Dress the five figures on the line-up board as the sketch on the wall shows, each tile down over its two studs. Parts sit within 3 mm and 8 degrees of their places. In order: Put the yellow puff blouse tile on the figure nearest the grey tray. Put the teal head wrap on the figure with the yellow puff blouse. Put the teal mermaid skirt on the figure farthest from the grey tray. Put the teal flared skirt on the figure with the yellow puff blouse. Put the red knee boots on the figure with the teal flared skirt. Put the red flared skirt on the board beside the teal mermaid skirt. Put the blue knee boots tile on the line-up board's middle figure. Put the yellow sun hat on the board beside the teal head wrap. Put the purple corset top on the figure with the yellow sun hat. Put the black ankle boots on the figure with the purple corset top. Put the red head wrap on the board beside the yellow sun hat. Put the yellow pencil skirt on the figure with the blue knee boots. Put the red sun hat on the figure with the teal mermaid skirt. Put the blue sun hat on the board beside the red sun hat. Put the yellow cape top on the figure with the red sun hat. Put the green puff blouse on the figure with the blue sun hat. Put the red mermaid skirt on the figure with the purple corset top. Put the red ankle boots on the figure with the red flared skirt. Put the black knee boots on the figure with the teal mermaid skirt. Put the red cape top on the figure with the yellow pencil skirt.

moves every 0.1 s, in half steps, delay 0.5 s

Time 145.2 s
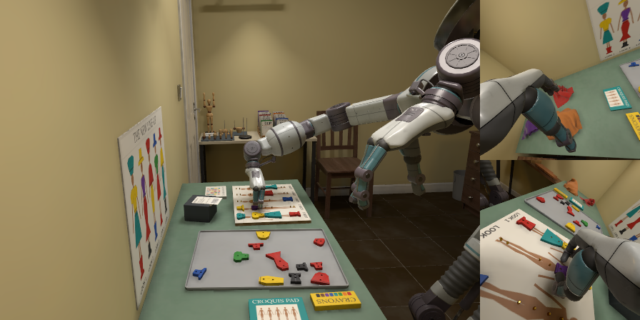C515 R516655621500600496500496400013t524534633i526582634m509554590e615567669 L567562411497600499593503536119t522514652i530370654m506370654e677532343

R526502382e480508486
R525500381498498501500e474508482
R525500381e471510478
R526500382498498501500e468512475
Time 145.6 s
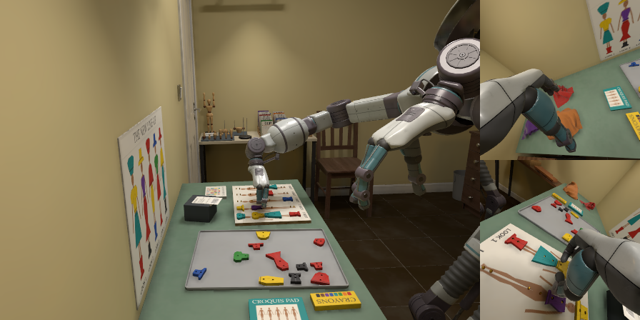C515 R520649604500600497501497400014t524533634i526583635m509554593e615563670 L568561411497600499593503536119t522514652i530370654m506370654e677532343

R526498382e464512470
R526500382500498500500e458512466
R525500381e454514461
R525502381498498501500e453516457
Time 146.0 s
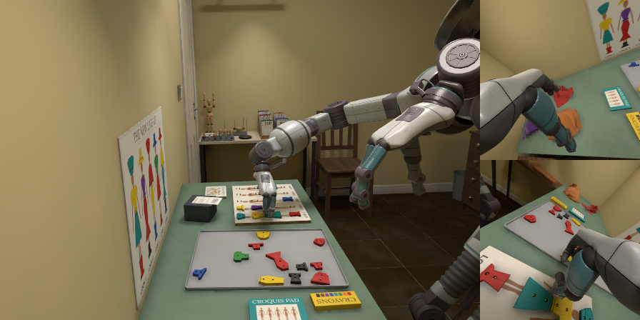C515 R525649581500600497503497400014t524533634i526583635m509554593e611564667 L568562411497600499593503536119t522514652i530370654m506370654e677532343

R523500381498498501500e452514454
R526500382e450512450
R526500382500498500500e448514444
R526500382e449514440
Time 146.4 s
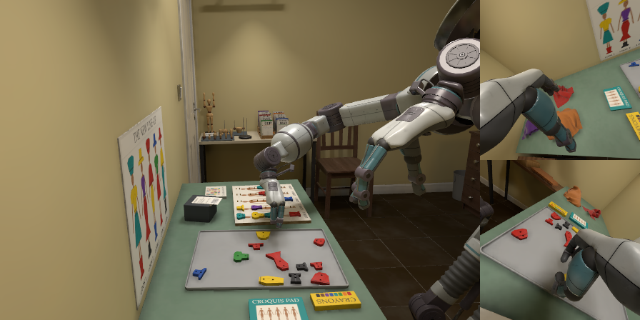C515 R530649557500600497504497400014t524533634i526583635m509554593e604566661 L568562411497600499593503536119t522514652i530370654m506370654e677532343

R526504382498498501500e449516435
R523510392498498501500e454516436
R519522406e461522439
R515530435e474522452
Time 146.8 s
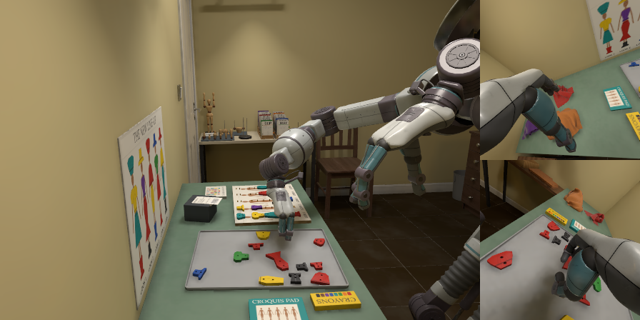C515 R535649533500600497505497400014t524533634i526583635m509554593e594569652 L568562411497600499593503536119t522514652i530370654m506370654e677533343

R509534465
R502526489
R502520499
hold
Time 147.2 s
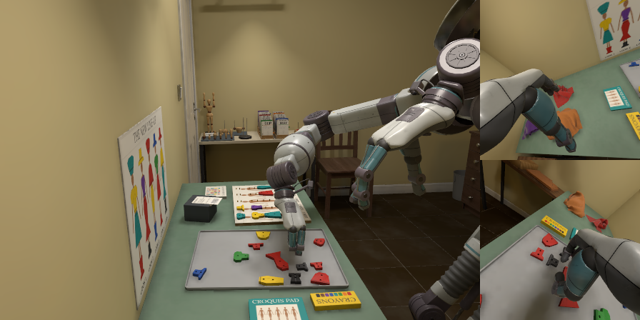C515 R540650511500600497506497400014t524533634i526583635m509554593e584572639 L568562410497600499593503536119t522514652i530370654m506370654e677532343

hold
hold
R500500500500498500500
hold
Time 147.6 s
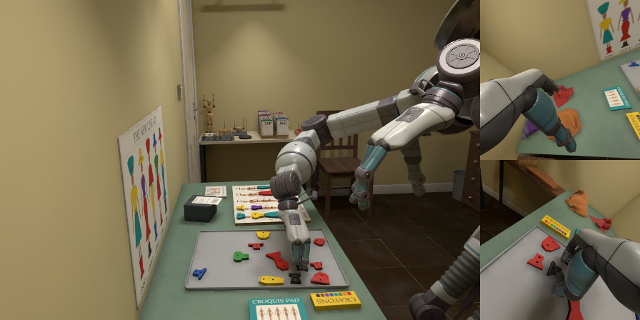C515 R542656504501600497506497400014t524533634i526583635m509554593e580576632 L568562411497600499593503536119t522514652i530370654m506370654e677532343

hold
R499508504
R498514507
R498518507
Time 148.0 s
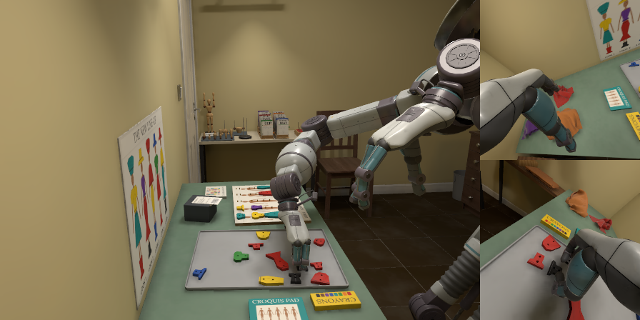C515 R542657504500600496507496400014t524533634i526583635m509554593e580576632 L568562411497600499593503536119t522514652i530370654m506370654e677532343

R499514503
R500514500
R499512498t500502499i500499500
R500512500
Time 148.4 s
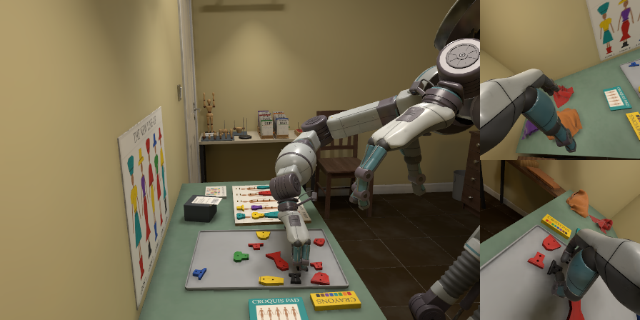C515 R542658504500600496507496400014t524533634i526583635m509554593e581577632 L568562411497600499593503536119t522514652i530370654m506370654e677532343

R500512500t500504499i500497499m500500497
Rt500505499i501495499m500499496
Ri500496499m500499496
R500506500t500504499i500496499m500500496
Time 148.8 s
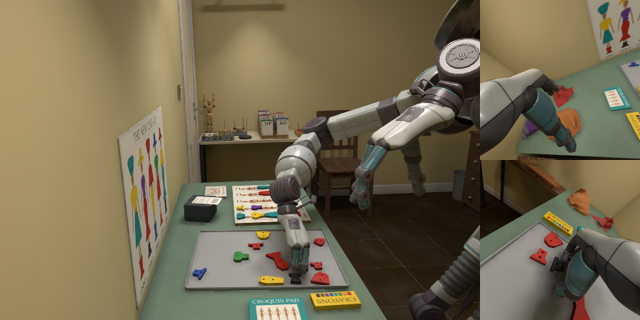C515 R542661505500600496507496400014t524534633i526582635m509554593e581579632 L568562411497600499593503536119t522514652i530370654m506370654e677532343

Rm500500496
Rt500503500m500500496
Rt500504500i500497500m500500496
Ri500496500m500500496
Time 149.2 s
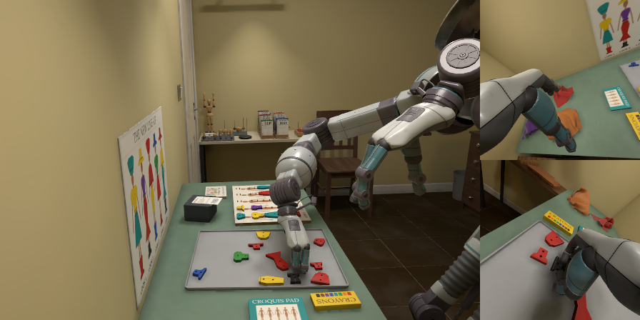C515 R542662505500600496507496400008t524538632i526579634m509553590e581579632 L568562411497600499593503536119t522514652i530370654m506370654e677532343

Rm500500496
hold
Rt501505499i501495499m500501498
R500504500
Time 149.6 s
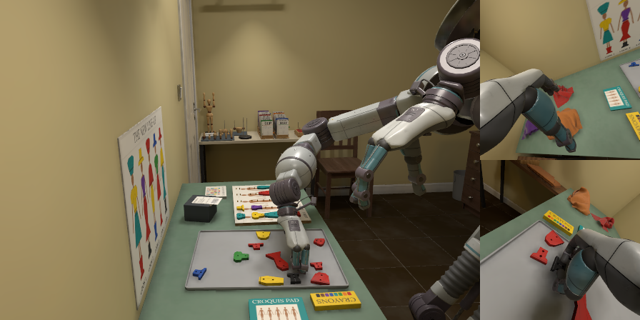C515 R542662505500600496507496400006t524539631i526578633m509553585e581579632 L568562411497600499593503536119t522514652i530370654m506370654e677532343

hold
R500502500m500502499
R500492500
R501478502
R502460512e500474517
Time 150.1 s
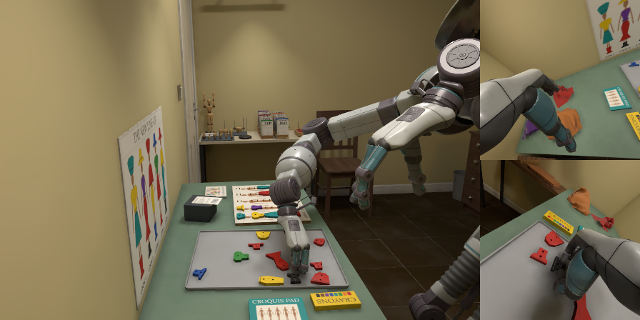C515 R542661505500600496507496400006t524539632i527577634m509554579e581579632 L568562411497600499593503536119t522514652i530370654m506370654e677532343

R502448529e506466530
R504452560e525468553
R508462588e544470569
R509478609499502498500e559474581
R508488618e565476581
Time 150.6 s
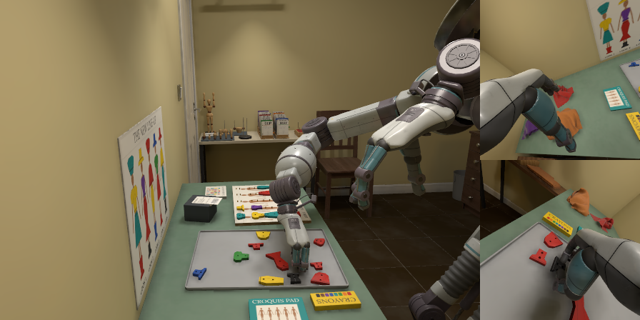C515 R542659505500600496507496400007t524540632i527577635m509556579e581578632 L567562411497600499593503536119t522514652i530370654m506370654e677532343

R511498619e570482577
R509500620502502499500e572482572
R510500617e572480565
R511500619e573478561
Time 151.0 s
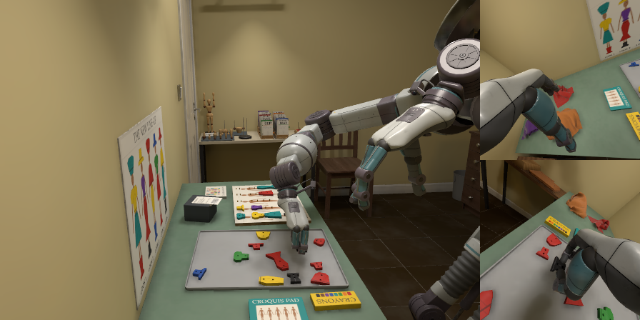C515 R543649521500600496507496400007t524540632i527577635m509556579e589570646 L568561411497600499593503536119t522514652i530370654m506370654e677532343

R511500619e571478555
R509500620499502498500e572478553
R508500618e570478547
R506500619e568476542
